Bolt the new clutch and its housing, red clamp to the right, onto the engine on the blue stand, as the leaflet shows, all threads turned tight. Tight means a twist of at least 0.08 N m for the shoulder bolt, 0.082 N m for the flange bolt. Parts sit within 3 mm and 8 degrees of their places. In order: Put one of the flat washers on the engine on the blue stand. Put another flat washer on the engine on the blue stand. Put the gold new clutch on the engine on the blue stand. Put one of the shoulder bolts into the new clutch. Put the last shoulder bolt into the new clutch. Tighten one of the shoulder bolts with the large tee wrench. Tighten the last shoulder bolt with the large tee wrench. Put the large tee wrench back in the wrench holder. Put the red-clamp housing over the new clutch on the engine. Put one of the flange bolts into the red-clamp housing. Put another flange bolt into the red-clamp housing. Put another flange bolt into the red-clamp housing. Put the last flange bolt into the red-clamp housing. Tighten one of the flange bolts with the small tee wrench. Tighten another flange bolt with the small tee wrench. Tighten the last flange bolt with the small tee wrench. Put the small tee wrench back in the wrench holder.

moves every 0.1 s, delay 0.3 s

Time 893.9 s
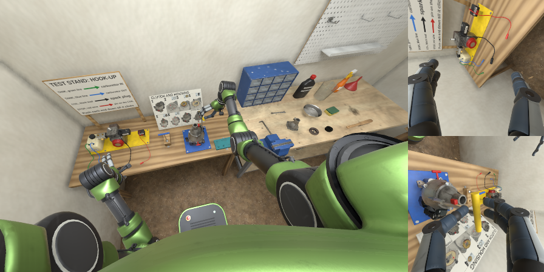C558 R497672397424559473445419480025t500478645i512521647m488521647e541629322 L383671310453565560539576449126t500575645i512426647m488426647e451655222 E488558

Rt500504500i500495500m500495500
Rt500504500i500495500m500495500
Rt500499500i500499500m500499500
Rt500509496i500492497m500493497
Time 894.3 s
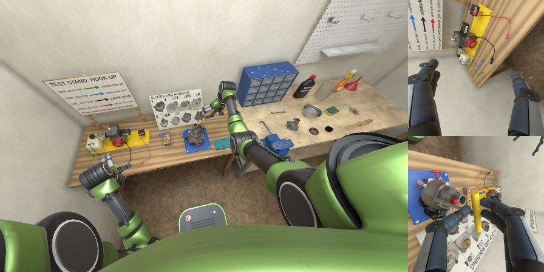C558 R497672397424559473445419480014t500483645i512515647m488515646e541629322 L383671310453565560539576449126t500575645i512426647m488426647e451655222 E488558

Rt500520490i500484492m500485492
R500500499500501500500t500526485i500479489m500479489
R499499497500509500500t500525486i500480490m500481490
R498499495500519500500m500481491
R497499493500530500500
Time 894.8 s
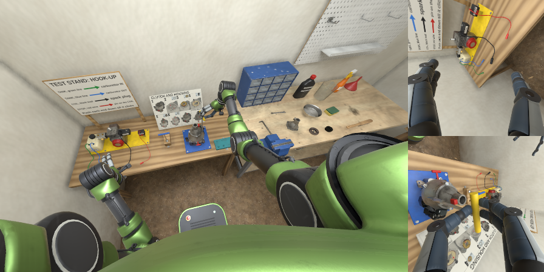C558 R497672397424559473445419480009t500486644i512512646m488512646e541629322 L383671310453565560539576449126t500575645i512426647m488426647e451655222 E488558

R496499492500538500500t500524488
R494499492500546500500
R493499493500552501500
R491500494500556501500
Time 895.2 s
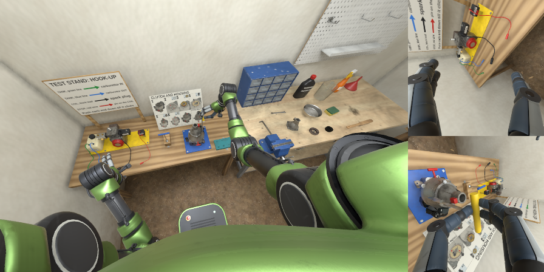C558 R496672396420559487442419490008t500487644i512511646m488512646e542635316 L383671310453565560539576449126t500575645i512426647m488426647e451655222 E488558

R491500496500558501500
R491499497500558501500
R491499499500558501500
R491499501500558501500
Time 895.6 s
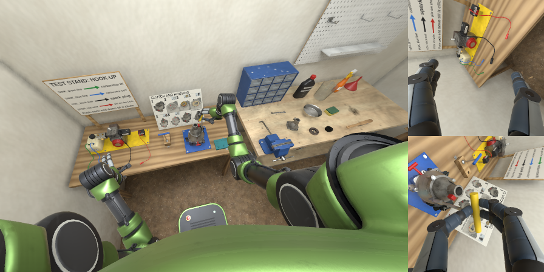C558 R493672396429559539448419528008t500487644i512511646m488512646e541648295 L383671310453565560539576449126t500575645i512426647m488426647e451655222 E488558

R492499503500558500500
R493499504500558500500
R493499505500558500500
R494499506500559501500
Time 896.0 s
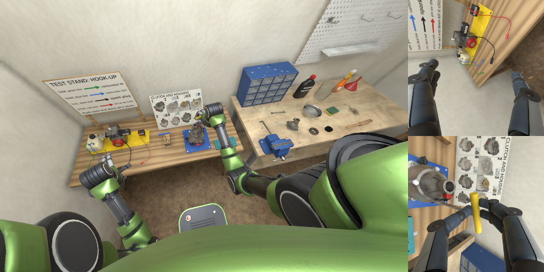C558 R491672397469559575477419554008t500487644i512511646m488512646e535650289 L383671311453565560539576449126t500575645i512426647m488426647e451655223 E488558

R496499507500559501500
R498499507500558500500
R499499507500557500500
R500499507500553500500
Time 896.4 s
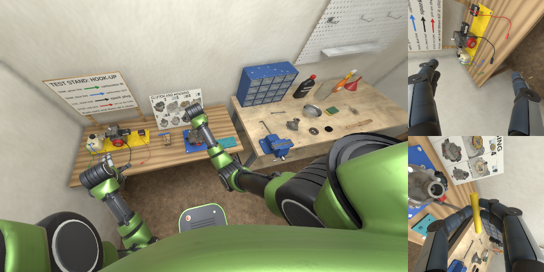C558 R490673399517559579512419558008t500487644i512511646m488512646e527646294 L383671311453565560539576449126t500575645i512426647m488426647e451655223 E488558

R502499506501547501500
R503498503501536501500
R503498501500526501500
R502498500500515501500
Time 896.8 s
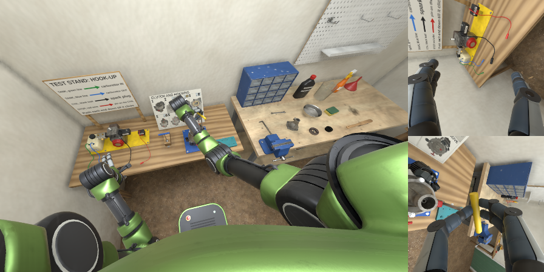C558 R491673402566559547547419535008t500487644i512511646m488512646e511627313 L383671310453565560539576449126t500575645i512426647m488426647e451655222 E488558

hold
hold
hold
hold
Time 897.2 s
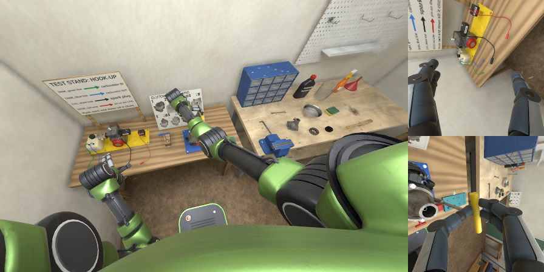C558 R491672402576559526555419520008t500487644i512511646m488512646e507619319 L383671310453565560539576449126t500575645i512426647m488426647e451655222 E488558

R502499499
R503499499500500501500
R503499499501500502500
R503499499
R503499498501500502500
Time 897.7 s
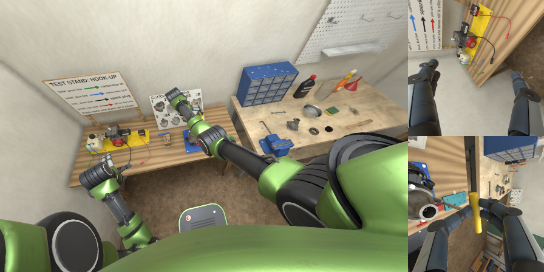C558 R491672402577559525556419519008t500487644i512511646m488512646e507618320 L383671310453565560539576449126t500575645i512426647m488426647e451655222 E488558

Rt500518491i500484493m500484493
Rt500506498i500495498m500495498
Rt500499500i500501500m500501500
Rt500498500i500502500m500502500
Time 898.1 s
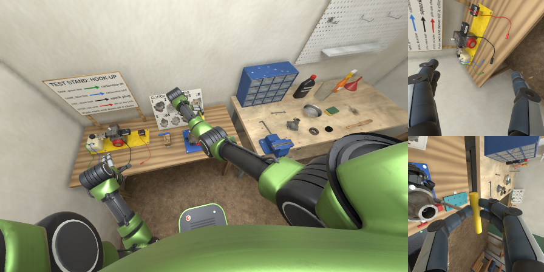C558 R492672402575560526558420518008t500487644i512511646m488512646e508620319 L383671310453565560539576449126t500575645i512426647m488426647e451655222 E488558

Rt500497500i500503500m500503500
Rt500496500i500504500m500504500
Rt500494500i500507500m500506500
R502499499t500496501
hold
Rt500499501
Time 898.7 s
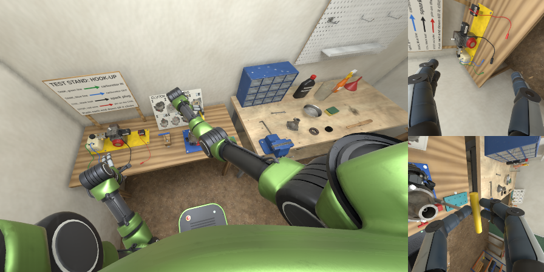C558 R492672402575561526558420518017t500482644i512516646m488516646e509620319 L383671310453565560539576449126t500575645i512426647m488426647e451655222 E488558

R501499499
R498497498
R494493497
R492489495500499500500
